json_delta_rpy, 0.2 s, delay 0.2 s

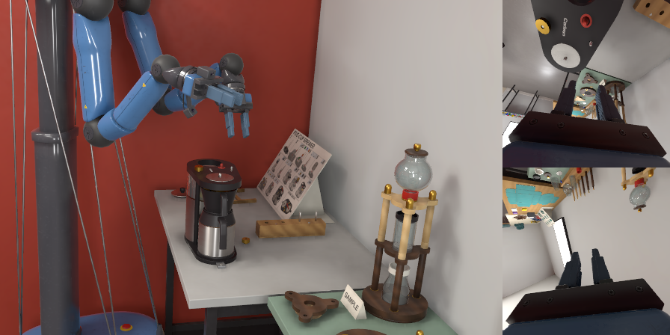R 509 -463 546, 85 -49 -21, 50 87 0, 23. L 497 -103 382, 20 -46 -87, 88 47 -5, 38. Base. Camera 639 -1857 781, -5 96 -28, 100 7 7

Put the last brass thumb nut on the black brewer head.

{"left": {"position": {"x": -0.1, "y": 0.1, "z": -0.3}}, "base": {"forward": 0.5, "left": -0.4, "turn_left": -0.3}}
